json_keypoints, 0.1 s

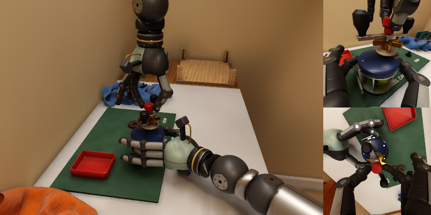R 588 -235 154, 0 1 -100, 93 -37 0, 24, tips 0 -22 144, 23 78 145, 0 20 146, -23 78 145. L 584 -213 70, 81 -58 -8, -58 -81 0, 80, tips 0 53 145, 23 -77 145, 0 -45 146, -23 -77 145. Base. Camera 486 369 447, 10 -89 -44, -99 -13 3
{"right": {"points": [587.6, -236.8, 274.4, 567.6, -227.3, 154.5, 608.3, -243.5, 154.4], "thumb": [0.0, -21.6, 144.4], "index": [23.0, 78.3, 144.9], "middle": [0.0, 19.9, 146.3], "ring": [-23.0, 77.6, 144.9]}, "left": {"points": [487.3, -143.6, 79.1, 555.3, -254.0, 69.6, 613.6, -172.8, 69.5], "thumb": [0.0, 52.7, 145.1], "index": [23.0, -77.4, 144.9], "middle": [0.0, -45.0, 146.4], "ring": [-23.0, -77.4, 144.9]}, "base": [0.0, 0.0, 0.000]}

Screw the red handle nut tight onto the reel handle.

{"right": {"points": [587.7, -236.1, 276.3, 566.3, -226.4, 156.2, 611.3, -243.8, 156.4], "thumb": [0.0, -24.6, 144.4], "index": [23.0, 78.0, 145.1], "middle": [0.0, 23.9, 146.3], "ring": [-23.0, 77.7, 144.9]}, "left": {"points": [488.0, -143.7, 79.1, 560.5, -248.0, 69.8, 610.0, -178.8, 69.6], "thumb": [0.0, 11.2, 138.0], "index": [23.0, -77.5, 144.9], "middle": [0.0, 10.4, 124.8], "ring": [-23.0, -77.5, 144.9]}}
